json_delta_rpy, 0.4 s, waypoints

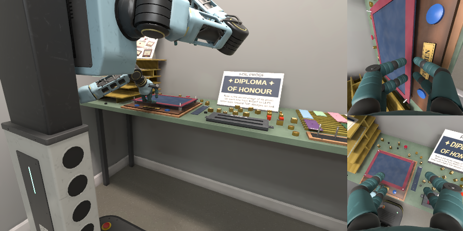R 533 -117 1177, 58 21 -79, 34 -94 0, 79, tips 18 -48 131, 19 48 131, -19 48 131, -19 -48 131. L 491 52 877, 74 -1 -68, -68 1 -74, 13, tips 18 24 131, 19 -5 124, -19 -2 121, -19 25 131. Base. Camera -350 -513 1074, 85 44 -29, 46 -89 2

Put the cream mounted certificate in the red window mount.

{"right": {"position": {"x": -1.2, "y": 0.0, "z": 0.6}, "rotation": {"roll": -0.1, "pitch": 0.0, "yaw": 0.0}, "thumb": {"thumb_x": 0.0, "thumb_y": -0.2, "thumb_z": 0.0}, "index": {"index_x": 0.0, "index_y": 0.3, "index_z": 0.0}, "middle": {"middle_x": 0.0, "middle_y": -0.2, "middle_z": 0.5}, "ring": {"ring_x": 0.0, "ring_y": -0.3, "ring_z": 0.0}}, "left": {"position": {"x": -21.6, "y": 0.2, "z": 26.2}, "rotation": {"roll": 0.0, "pitch": -2.4, "yaw": 0.0}, "grip": 0.22, "thumb": {"thumb_x": 0.0, "thumb_y": -3.0, "thumb_z": 0.5}, "index": {"index_x": 0.0, "index_y": -15.2, "index_z": 6.9}, "middle": {"middle_x": 0.0, "middle_y": -18.5, "middle_z": 9.2}, "ring": {"ring_x": 0.0, "ring_y": -3.7, "ring_z": 0.5}}, "base": {"forward": 0.0, "left": 0.1, "turn_left": 0.0}}
